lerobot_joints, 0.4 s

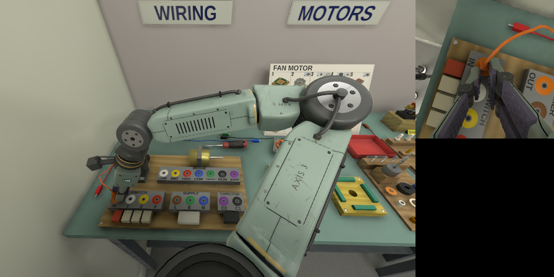R joints 44 114 -82 137 120 -52 162, 471 262 59, -13 44 -89, 95 30 1, 10. Torso joints 620. Base. Camera 237 1 505, 73 2 -69, 2 -100 0
{"j1.pos": 43.6, "j2.pos": 113.8, "j3.pos": -81.9, "j4.pos": 136.8, "j5.pos": 120.4, "j6.pos": -51.9, "j7.pos": 161.5, "grip.pos": 8, "t1.pos": 619.8, "forward.pos": 0.0, "left.pos": 0.0, "turn_left.pos": 0.0}

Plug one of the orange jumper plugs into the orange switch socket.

{"j1.pos": 43.3, "j2.pos": 114.1, "j3.pos": -81.9, "j4.pos": 136.8, "j5.pos": 120.3, "j6.pos": -52.4, "j7.pos": 162.0, "grip.pos": 17, "t1.pos": 618.7, "forward.pos": 0.0, "left.pos": 0.1, "turn_left.pos": 0.0}
